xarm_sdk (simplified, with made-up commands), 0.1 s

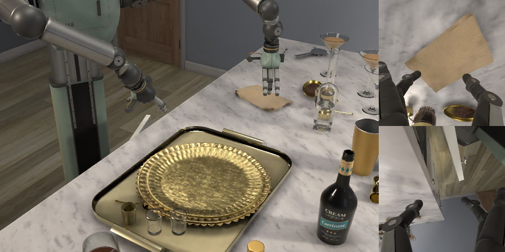R 370 172 54, -36 51 -78, -87 -49 9, 78, tips 0 -49 145, 23 103 129, 0 47 147, -23 102 129. L 454 638 74, 1 0 -100, -87 48 -1, 85, tips 0 52 145, 23 -103 129, 0 -51 147, -23 -103 129. Camera 1801 -417 861, -77 40 -50, 46 89 0
right.set_servo_cartesian([370.4, 172.4, 54.5, 173.7, 38.1, -64.4])
right.set_gripper_position(527)
right.move_thumb(0.0, -48.8, 145.1)
right.move_index(23.0, 102.7, 129.1)
right.move_middle(0.0, 47.1, 146.5)
right.move_ring(-23.0, 102.5, 129.0)
left.set_servo_cartesian([454.5, 637.7, 74.2, -179.7, 0.4, -119.0])
left.set_gripper_position(576)
left.move_thumb(0.0, 52.5, 145.3)
left.move_index(23.0, -102.8, 129.1)
left.move_middle(0.0, -50.6, 146.7)
left.move_ring(-23.0, -102.7, 129.2)

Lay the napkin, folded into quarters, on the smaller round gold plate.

right.set_gripper_position(532)
right.move_thumb(0.0, -49.2, 145.1)
right.move_index(23.0, 103.1, 129.1)
right.move_middle(0.0, 47.5, 146.5)
right.move_ring(-23.0, 102.6, 129.0)
left.set_servo_cartesian([446.6, 640.1, 69.7, -179.4, -0.1, -97.5])
left.set_gripper_position(580)
left.move_thumb(0.0, 52.9, 145.2)
left.move_index(23.0, -102.8, 129.2)
left.move_middle(0.0, -51.0, 146.7)
left.move_ring(-23.0, -102.7, 129.3)
